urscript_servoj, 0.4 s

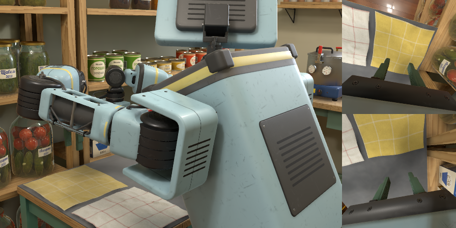R joints 114 17 -79 71 83 -99 -37, 597 -91 146, 0 0 -100, 100 2 0, 49. L joints 126 17 -99 72 -80 86 -35, 594 89 148, 0 0 -100, 100 1 0, 49. Torso joints 394. Base. Camera -450 813 575, 63 -73 -25, -75 -66 3
servoj([1.9934, 0.2903, -1.3718, 1.2409, 1.4557, -1.7209, -0.6537]) # right
rq_move(141) # right
servoj([2.2062, 0.2994, -1.7289, 1.2625, -1.3990, 1.5020, -0.6124]) # left
rq_move(141) # left
set_torso([0.394])
set_base([0.000, 0.000, 0.0000])

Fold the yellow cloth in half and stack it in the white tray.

servoj([2.2062, 0.2984, -1.7291, 1.2617, -1.3990, 1.5024, -0.6124]) # left
set_base([0.000, 0.042, -0.0002])
